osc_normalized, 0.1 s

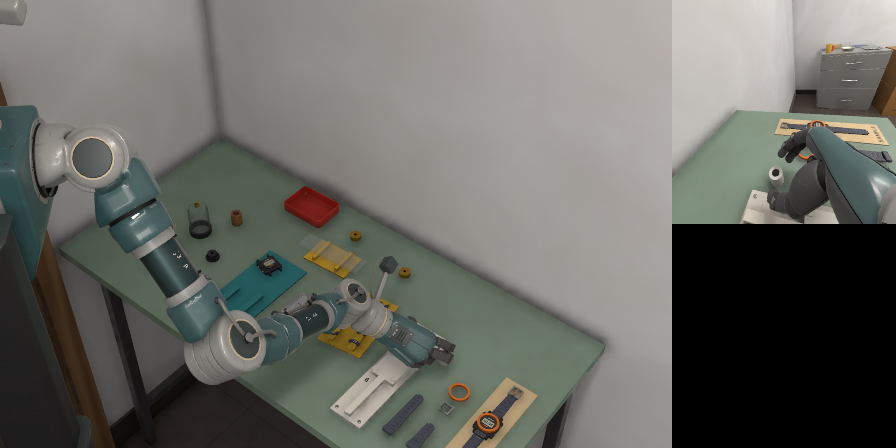R 111 -703 867, 44 -48 -75, -75 -66 -2, 46, tips 15 16 124, 24 77 125, 7 77 125, -10 41 66, -21 39 60. Base. Camera -1029 -466 2241, 73 -3 -68, -6 -100 -2

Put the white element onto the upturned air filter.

[-0.012, -0.016, -0.011, 0.003, 0.001, -0.010, 0.04, 0.000, 0.000, 0.000, 0.000, 0.000, 0.000, 0.000, 0.000, 0.000, 0.000, 0.000, 0.000, 0.000, 0.000, 0.000, 0.000, 0.000, 0.000]
